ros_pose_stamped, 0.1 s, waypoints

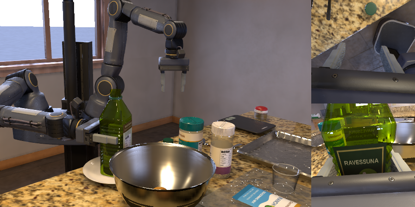R 562 319 129, 31 95 -1, 95 -31 -1, 80. L 247 480 210, 0 0 -100, 16 -99 0, 66. Camera 1427 439 458, -97 -2 -25, -3 100 3
right_pose: {position: {x: 0.5623, y: 0.3193, z: 0.1289}, orientation: {x: -0.575, y: -0.415, z: -0.569, w: 0.416}}
right_gripper: {position: 0.0805}
left_pose: {position: {x: 0.2468, y: 0.4804, z: 0.2098}, orientation: {x: -0.997, y: -0.081, z: 0.000, w: 0.001}}
left_gripper: {position: 0.0658}

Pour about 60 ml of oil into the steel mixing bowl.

right_pose: {position: {x: 0.5622, y: 0.3195, z: 0.1689}, orientation: {x: -0.576, y: -0.413, z: -0.567, w: 0.419}}
right_gripper: {position: 0.0705}
left_pose: {position: {x: 0.2469, y: 0.4796, z: 0.2095}, orientation: {x: -0.997, y: -0.074, z: 0.002, w: 0.001}}
